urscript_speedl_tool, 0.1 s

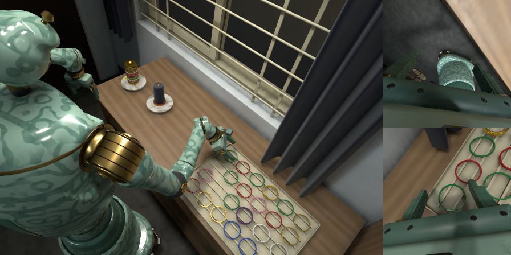R 233 913 602, 72 68 -10, -14 0 -99, 81. L -472 814 833, 0 100 1, 97 0 -26, 110. Base. Camera 980, 4 78 62, 100 -5 0

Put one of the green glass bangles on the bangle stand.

speedl(in_tool([-0.019, -0.001, 0.013, 0.00, 0.00, 0.00]), a=5) # right
rq_move(67) # right
speedl(in_tool([0.000, 0.000, 0.000, 0.00, 0.00, 0.00]), a=5) # left
rq_move(0) # left
set_base([0.000, 0.000, 0.00])
